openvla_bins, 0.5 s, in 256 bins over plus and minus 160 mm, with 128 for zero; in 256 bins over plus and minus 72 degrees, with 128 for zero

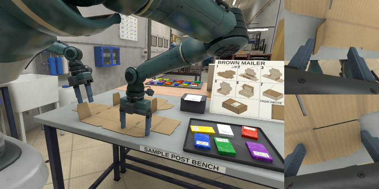R -28 133 620, -3 96 26, 87 15 -47, 100. L -258 26 726, 19 97 14, 85 -10 -52, 61. Base. Camera 1157, 0 -97 -25

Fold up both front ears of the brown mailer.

128 127 128 128 128 128 230 160 157 117 123 130 120 88 128 128 128
